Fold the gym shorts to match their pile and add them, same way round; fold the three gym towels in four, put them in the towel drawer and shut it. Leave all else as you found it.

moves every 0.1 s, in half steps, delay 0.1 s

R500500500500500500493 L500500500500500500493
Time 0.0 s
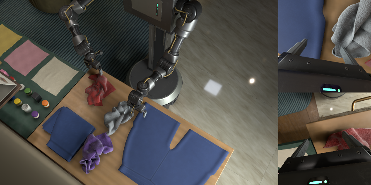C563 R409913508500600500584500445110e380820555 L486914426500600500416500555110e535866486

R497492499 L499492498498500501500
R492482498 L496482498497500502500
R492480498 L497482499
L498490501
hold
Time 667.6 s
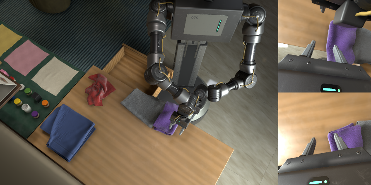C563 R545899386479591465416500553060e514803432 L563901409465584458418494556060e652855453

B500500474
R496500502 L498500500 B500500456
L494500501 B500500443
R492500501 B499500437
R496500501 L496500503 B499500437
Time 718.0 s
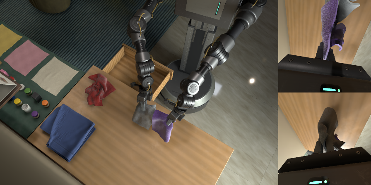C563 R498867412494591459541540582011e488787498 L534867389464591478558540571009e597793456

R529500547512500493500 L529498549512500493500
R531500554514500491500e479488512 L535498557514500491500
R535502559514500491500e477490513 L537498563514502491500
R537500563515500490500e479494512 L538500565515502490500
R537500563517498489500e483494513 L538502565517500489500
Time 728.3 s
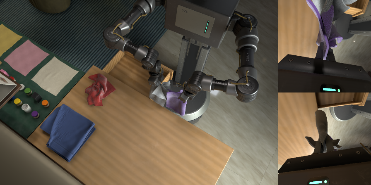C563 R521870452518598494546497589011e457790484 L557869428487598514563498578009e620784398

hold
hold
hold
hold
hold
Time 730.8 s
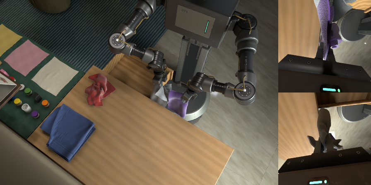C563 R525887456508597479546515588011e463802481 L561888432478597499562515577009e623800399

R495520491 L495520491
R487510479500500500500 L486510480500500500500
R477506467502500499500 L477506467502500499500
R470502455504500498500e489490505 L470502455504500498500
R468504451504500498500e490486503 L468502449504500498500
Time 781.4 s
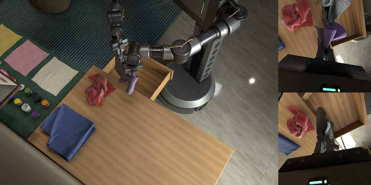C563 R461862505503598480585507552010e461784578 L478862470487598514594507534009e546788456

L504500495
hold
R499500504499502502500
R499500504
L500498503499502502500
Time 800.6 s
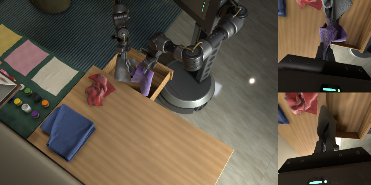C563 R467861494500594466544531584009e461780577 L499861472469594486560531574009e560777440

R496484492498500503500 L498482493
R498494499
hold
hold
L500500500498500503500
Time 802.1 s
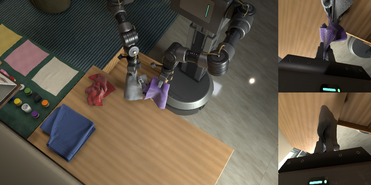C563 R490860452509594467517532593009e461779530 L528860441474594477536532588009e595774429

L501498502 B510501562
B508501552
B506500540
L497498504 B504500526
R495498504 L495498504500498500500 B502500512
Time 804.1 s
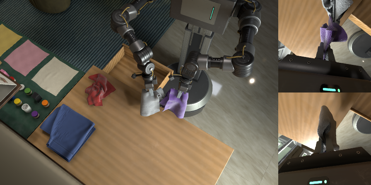C563 R510860432515594469500531595009e467779503 L549860428479594472519532593009e617774428

hold
hold
hold
hold
hold
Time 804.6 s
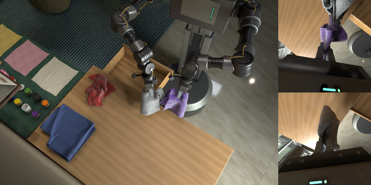C563 R510860432515594469500531595009e467779503 L549860428479594472519532593009e617774428

hold
hold
hold
hold
hold
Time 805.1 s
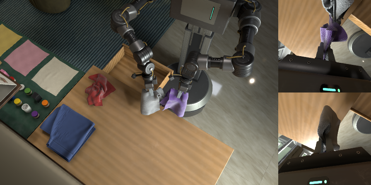C563 R510860432515594469500531595009e467779503 L549860428479594472519532593009e617774428

hold
hold
hold
hold
hold
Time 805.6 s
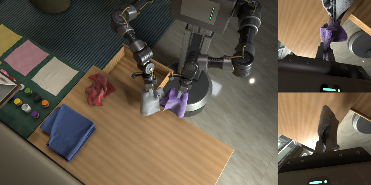C563 R510860432515594469500531595009e467779503 L549860428479594472519532593009e617774428

hold
R492500488498502501500 L489500481498502501500
R483500472496506502500 L477498458496504502500
R475500459495510502500 L466500434495508502500
R468500449493512503500 L457500420493512503500
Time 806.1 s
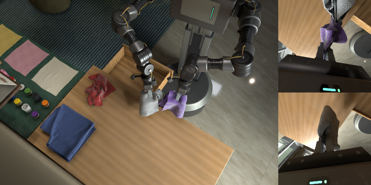C563 R507860427513593467504533594009e469780502 L544860420477593471523534591009e616775428

R464498444491514504500 L453500411491516504500
R464498444491516504500 L452498410491518504500e479500507
R466498449488518503500 L455496415489518505500e477500508
R469498455488520503500 L459496424489518505500
R474498461489520505500 L464498435488520503500
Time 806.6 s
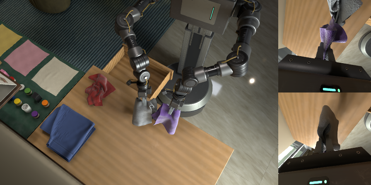C563 R497860412504590457518541589009e473782498 L532860396469590469536541584009e611777430

R478500466489520505500 L467500442488520503500
R481502473488520503500 L471500451489520505500
R484502479490520502500 L477502460489520505500
R487500482490518502500 L482500469488520503500
R489500485491518504500 L486502478488520503500
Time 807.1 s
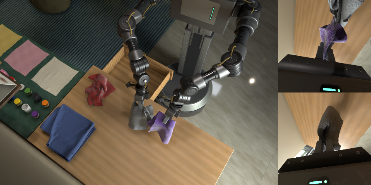C563 R493860406495587451530548582009e476784496 L526860386462587468547548574009e606780431

R492502493491518504500 L492502486489518505500
R497508497490518502500 L497508493491516504500
R505530506492512501500 L504530505
R509552516e499530503 L509552516496506500500
R513562523496502502500 L513562523
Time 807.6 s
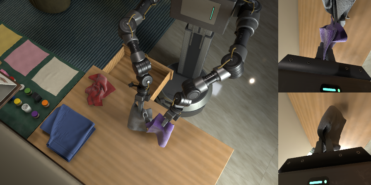C563 R493868407487584447538554575009e476789497 L526868386457584467554554565009e609785430

R516558526 L516558526495502502500
R520552530495500502500 L520552530494502505500
R523548536491500504500 L523548536492502506500e535522491
R525544541492500506500 L526544539491502504500e532522492
R525542541492500506500 L525542541491502504500e534526493
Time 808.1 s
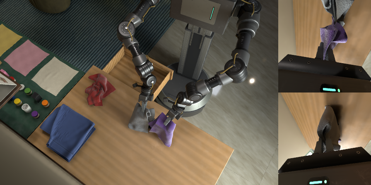C563 R498880415484581443536558573009e473798500 L531880393454581463553558562009e616792428

R527542540491500504500 L526542543492500506500e531530495
R528544542491500504500 L529546544492500506500
R528542542491500504500 L528542542492502506500
R528544542492500506500e503530507 L527544540492502506500
R527544540490500507500 L524544539490500507500
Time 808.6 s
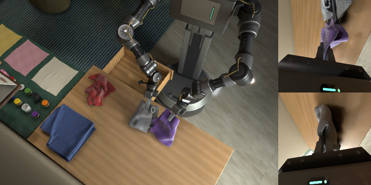C563 R505892426481576438533565568009e472807503 L538892404450576458550565558009e624801428

R526544539490500507500 L526542539488500508500
R524544539488500508500 L527544540488500508500
R524544539488500508500 L524544539488500508500e530556513
R524542539488500508500 L524544538486500508500e532564516
R526544539488500508500 L525546537486502508500e536570521
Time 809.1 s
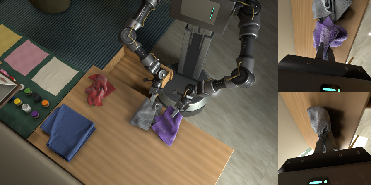C563 R512905437476568430529573561009e475816505 L545904415446568450545574550009e631814430

R525548537486498508500 L524548538485504511500e535576528
R522550534484494509500 L524548533485506511500e535578534
R511540530483488510500e545508478 L523542522483512512500e535566533
R500530524484482509500e514520502 L522528510483520512500e536546526
R487516519492474506500e466536542 L523514496489528509500e542520510
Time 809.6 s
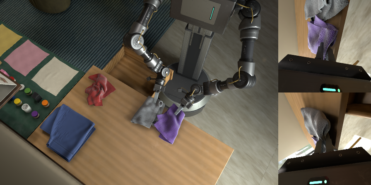C563 R516915444477557421519582554009e484821502 L551914421436557448543582538009e640831437

R475504513495468502500e443526554 L518504485495532504500e548498498
R463496506496466500500e444504545 L514500474498532501500e545488493
R462498499497468499500e450492536 L516500467499530498500e537488494
R465498496498474501500e456492533 L516500467499524498500e529490496
R472498495498482501500e466496531 L511500471500518500500e516492497
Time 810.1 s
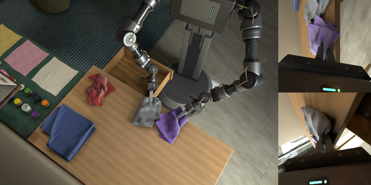C563 R507915446500555417503583555009e470824513 L555915414424555467550583524009e650829436

R483500497500490500500e479500521 L504500485500510500500e505494498
R493500499 L501498493e499496498
Le500498500
hold
hold
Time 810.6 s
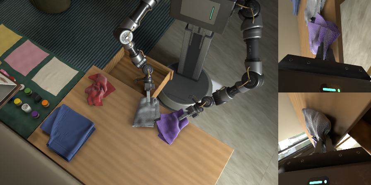C563 R506915445502555417502583555009e468824516 L556915412423555469550583523009e651829436

hold
hold
R493500499501494502500 L502500495499506498500
R487500499501490502500e484496514 L504500489499510498500
R479500496501486502500e476498524 L506500480497516499500
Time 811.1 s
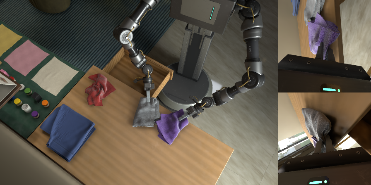C563 R504915445506556417499583556009e467823517 L556915411422556472552583521009e651828436

R472500497501482502500e472500530 L506500475497520499500
R467498495500476500500e471496528 L508500468499524498500
R464500494500474500500e475496527 L507500466500524500500
R463500491499474503500e478498525 L505500463500524500500
R466500489498476501500e484500523 L504500465499524498500
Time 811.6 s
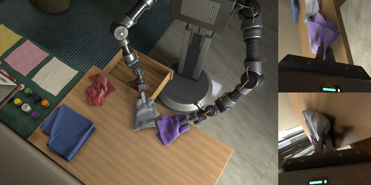C563 R495915443522556420487583554009e460823524 L558915402418556489555583510009e648826435

R469500490500480500500e489502518 L505498467497522499500
R470500492501482502500e491502515 L504498470497518499500
R476500491501484502500e495504509 L501500478500514500500
R484500494501488502500e498504505 L499500483500510500500
R492498497e498502501 L500500489
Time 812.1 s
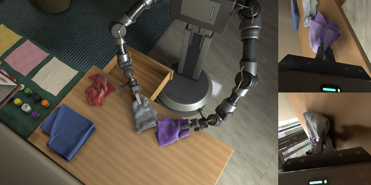C563 R490915441533556424480583552009e458824528 L558915396417556500556583503009e640829436

L500500496
hold
hold
hold
R500500504500498500500 L504500505497504499500
R502500510498496501500 L510500508498506501500
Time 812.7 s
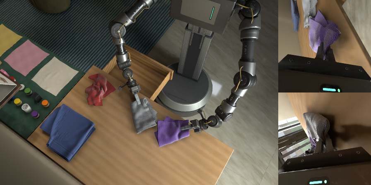C563 R489915441533556424480583552009e458823528 L558915396417556500556583503009e640829436

R505500520498494501500e491506519 L517500512498508501500
R508500527500492500500e487506524 L521500517500508500500
R510500531500488500500e486504526 L522500521499510498500
R512500532501488502500e486504526 L524500524499512498500
R513500534501488502500e486504528 L524498524498512501500
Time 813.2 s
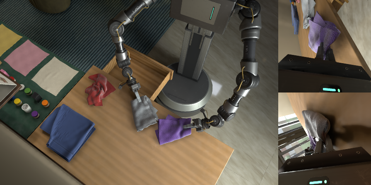C563 R491915448539556426476583551009e455825534 L564915400417556506556583498009e644827435

R513500534500488500500e488504527 L527500525498512501500
R513498529500488500500e489502520 L524500524500512500500
R512500527500490500500e491498513 L521500521500510500500
R510500522498492501500 L515500518500508500500
R507500516499494503500 L510500513498508501500
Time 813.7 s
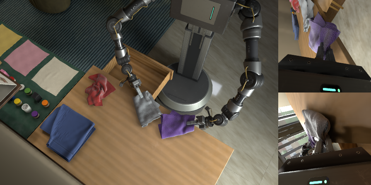C563 R495915455545555430473583548009e452825539 L569915406418556513555583494009e649826434

R503500507501496502500 L505498506
hold
hold
hold
hold
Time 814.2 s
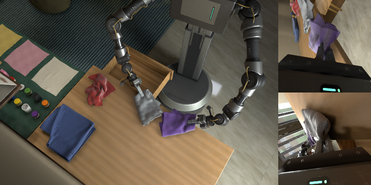C563 R495915456546556431472583548009e452824539 L570915407418555515555583492009e650825434

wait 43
R499498503498500501517 L503500501499500498517
R495494509 L509494500
R490488516500500500518 L518486496500500500519
R481476526e477482532 L532476492e538482496
R475470533e471478544 L541472493e551478497
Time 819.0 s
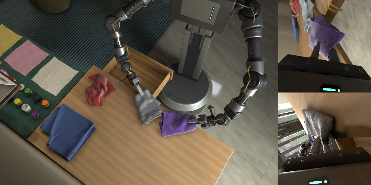C563 R492912460545556430472583548027e449822543 L575911405418556514555583493028e654823433

R482472537498502501500 L542474496498496501500
R494480536497506499504 L536480508499494503503
R514490540497512499500 L533490525500488504500
R531500543495518498500 L531500539501482506500
R542504549493520499500 L531504550499480507500
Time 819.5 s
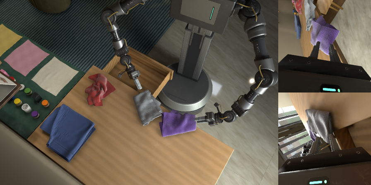C563 R493908469540554426476584548031e445821554 L583908409416554507554584497031e668819434

R546506549493520499505 L532506551499480507505
R541506538493522499500 L522506545499478507500
R538508525493526499503 L514510540499474507504
R542510510491530500500 L498512540497472508500
R547512501491530500504e550570499 L487514543496470506503
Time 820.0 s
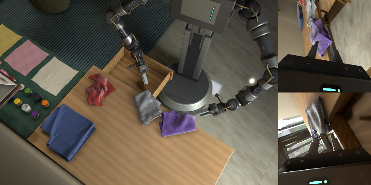C563 R504910477523548416487587547039e450834562 L587910421413548488548588507040e680823441

R555514495491532500500e564578491 L474516549496468506500
R557514490492532501503 L465518549496468506503e482558528
R559516484494532501500 L459520549497468508500e468566532
R556518479494532501503 L453518546497468508503
R550516475492532501500 L452516539496470506500
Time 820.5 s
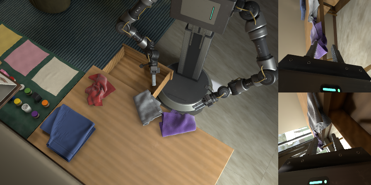C563 R520915473495542410501591542049e470854559 L577915434419542460538591518049e675838449

R545516473492530501500 L453516532495470504500
R537514466494528501500 L453514521495472504500
R530514460495526502504 L450512516495474504505
R527512453495526502500e598538480 L447512509495476504500
R525512449495526502500e603532480 L443512504495474504500
